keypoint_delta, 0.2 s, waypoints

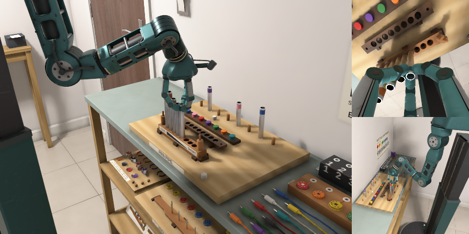R -3 416 930, 0 100 0, -46 0 -89, 8, tips 0 -12 151, 11 6 151, -11 7 150. Base. Camera 573, -2 44 90, 100 5 0

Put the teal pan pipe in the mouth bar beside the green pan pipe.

R499513499498499495504499506t500508494i489493492m511493493 B500500500
